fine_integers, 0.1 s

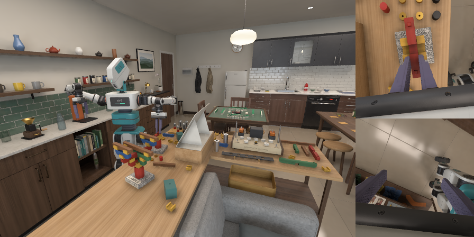R 370 -270 285, 0 0 -100, -100 0 0, 128. L 466 451 157, 21 -4 -98, -19 -98 0, 19. Base. Camera 1797 740 660, -96 -9 -28, -8 100 -3
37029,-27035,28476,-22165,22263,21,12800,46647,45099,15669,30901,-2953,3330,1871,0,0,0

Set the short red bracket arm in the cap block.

37026,-27037,28478,-22165,22263,21,12800,46646,45094,15696,30900,-2953,3335,3171,-1,1,0
